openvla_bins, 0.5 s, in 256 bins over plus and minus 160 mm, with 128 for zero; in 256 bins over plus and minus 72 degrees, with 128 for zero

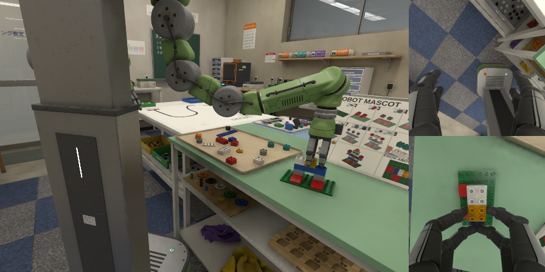R 367 85 708, -2 95 30, 57 -23 78, 26, tips 18 -20 146, 18 22 146, -18 5 141, -18 -6 141. L -430 -156 1190, -1 95 30, 96 9 -25, 126, tips 18 74 147, 18 -74 147, -18 -74 147, -18 74 147. Base. Camera 369, 1 -95 -30

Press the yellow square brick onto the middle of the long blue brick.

130 121 126 128 128 128 76 128 116 130 128 142 131 128 140 131 128 116 131 129 128 128 128 128 128 255 128 128 128 128 128 128 128 128 128 128 128 128 128 128 128
